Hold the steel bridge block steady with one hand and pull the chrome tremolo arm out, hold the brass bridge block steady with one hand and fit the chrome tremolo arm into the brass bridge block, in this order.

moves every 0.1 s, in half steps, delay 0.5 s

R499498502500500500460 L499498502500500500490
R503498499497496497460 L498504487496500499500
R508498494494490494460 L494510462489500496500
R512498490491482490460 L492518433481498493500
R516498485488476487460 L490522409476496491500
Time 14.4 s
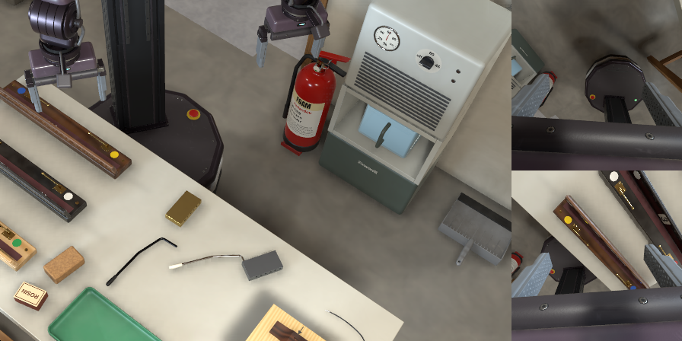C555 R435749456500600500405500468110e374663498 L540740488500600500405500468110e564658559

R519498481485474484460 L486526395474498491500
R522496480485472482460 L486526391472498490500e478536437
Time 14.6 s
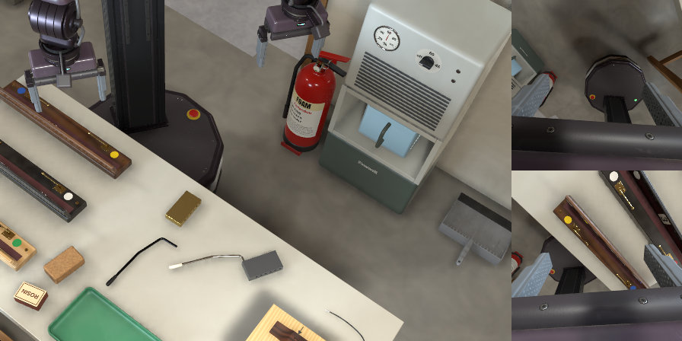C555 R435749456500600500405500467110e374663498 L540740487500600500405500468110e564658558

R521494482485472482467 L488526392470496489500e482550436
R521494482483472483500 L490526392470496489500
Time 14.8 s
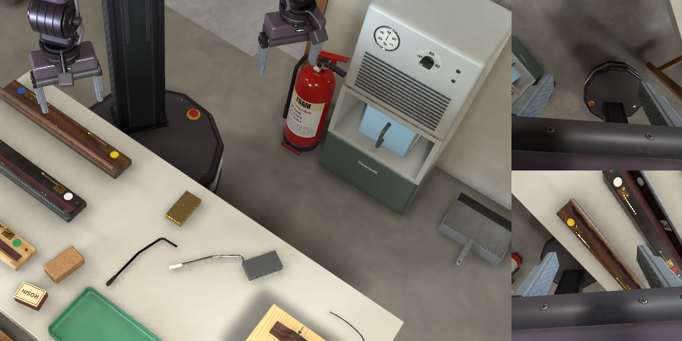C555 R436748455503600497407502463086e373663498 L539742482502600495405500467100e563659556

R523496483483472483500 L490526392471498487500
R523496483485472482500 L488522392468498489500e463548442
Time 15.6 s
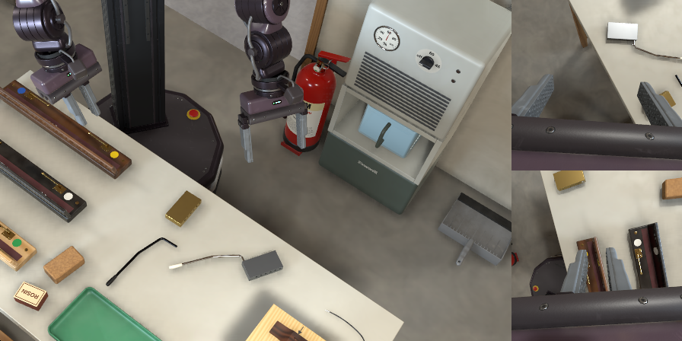C555 R445747446533593483433510426022e362670502 L534754434518588456407501463100e552674532

R522492487485472484500 L498504470489500496500
R521494488485474484500
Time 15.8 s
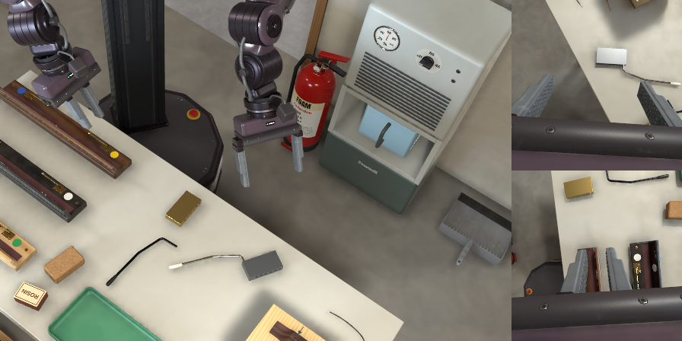C555 R448747444541589481442509419022e360672502 L533756421522582447408501462100e548680526

R518496492488480487500
R513496494491486490500 L501498503498500499500
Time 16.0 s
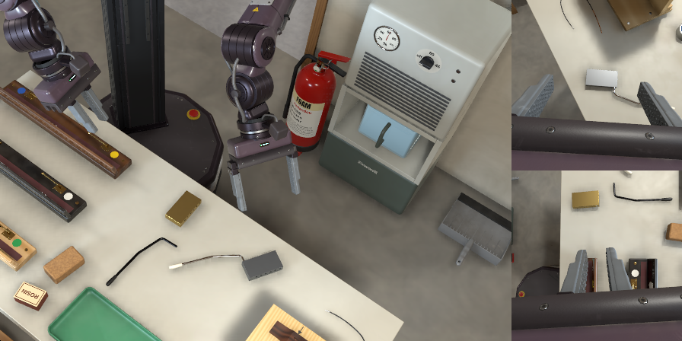C555 R451747442548585481452507413022e358674502 L532759411526576440408500461100e542687521

R509496499496490494500 L501498503
hold
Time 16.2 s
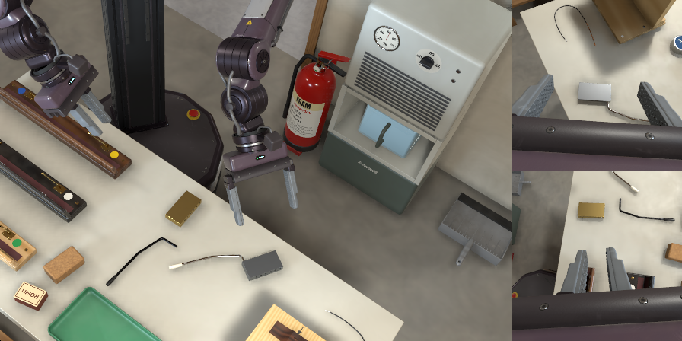C555 R453746440556581482463505407022e356676502 L531760405528572436408500461100e538691519

hold
hold
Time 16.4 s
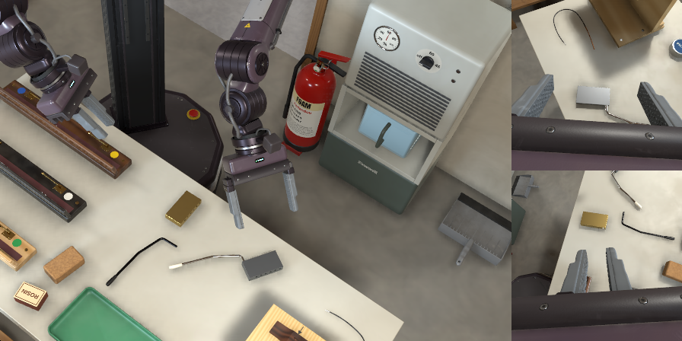C555 R455746438562576483472502404022e356678502 L531760404528571435408500460100e537692518

hold
hold
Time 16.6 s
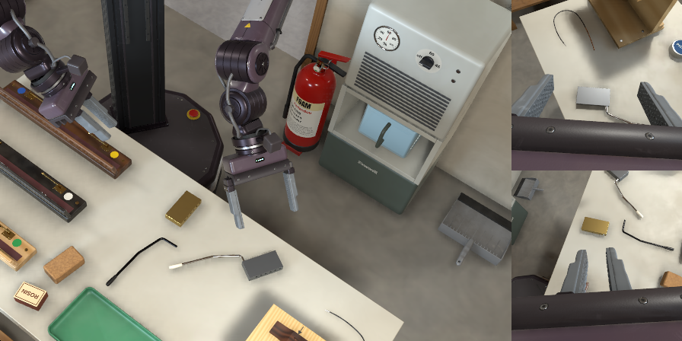C555 R456745438565574484477500403022e356679502 L531760404528571435408500460100e537692518

R502498505 L502498507
R502496505
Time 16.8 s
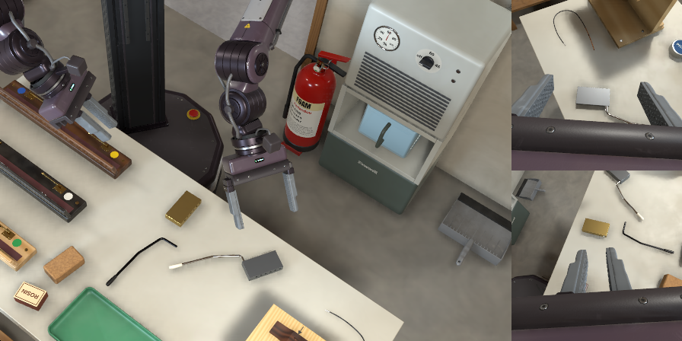C555 R456745437566574485478500403022e356679502 L531760404528571435408500460100e537692518

R502496505 L502496505
hold
L502498505
hold
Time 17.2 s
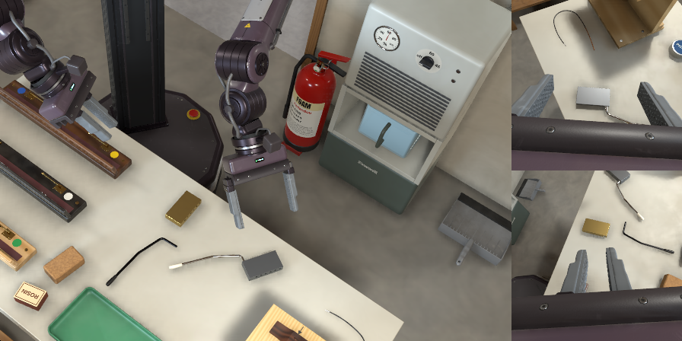C555 R456745438566574485477500403022e356679502 L531760404528571435408500460100e537692518

R501502503 L501502504
R501512503e504518495 L501512504e491518497
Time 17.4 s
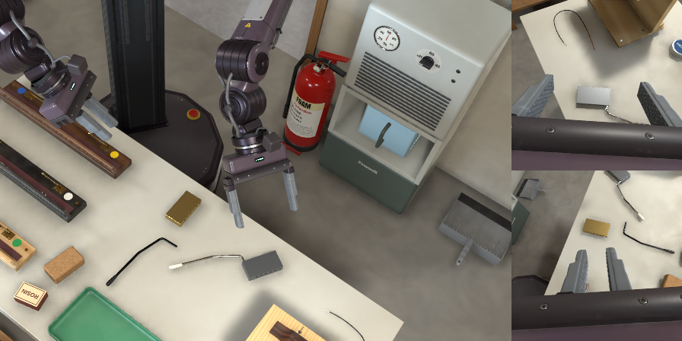C555 R456745438566574485477500403022e356679502 L531760405528571435408500460100e537692518

R501526504e504534495 L501528504e491534497
R499540504e504542495 L501540503e493546495
R501546503e506540494 L501546503e493550495
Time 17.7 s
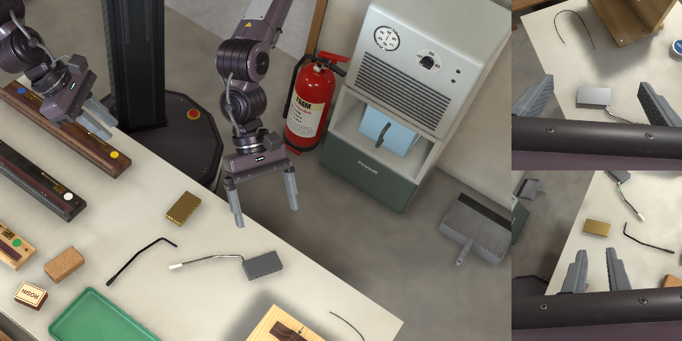C555 R457745438566574485477500403022e356679502 L531760405528571435408500460100e538692518

R501548503e506542494 L502550505e493552495
R501542503e506542496 L502542505e492550497
